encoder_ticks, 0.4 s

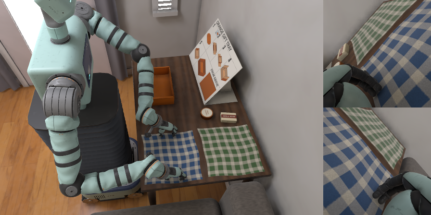R joints -7 35 -4 107 43 -64 31, 391 -362 12, 1 0 -100, 100 0 1, 45, tips 12 11 104, 18 69 105, 3 69 105. L joints 73 -5 -102 69 57 -87 138, 392 -140 13, 1 0 -100, -100 0 -1, 46, tips 13 -10 104, 18 -69 105, 3 -69 105. Torso joints 297. Base. Camera 297 -761 1063, 6 60 -79, 99 -12 -1
1974,2451,1998,3263,2534,1325,2399,45,12,11,104,18,69,105,3,69,105,2878,1988,887,2837,2693,1062,3618,46,13,-10,104,18,-69,105,3,-69,105,297,0,0,2048

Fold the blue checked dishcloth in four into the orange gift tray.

1976,2451,1996,3256,2533,1329,2395,34,14,22,103,18,62,105,3,65,104,2875,1985,885,2827,2690,1070,3613,32,13,-24,103,18,-60,105,4,-65,105,297,0,0,2048
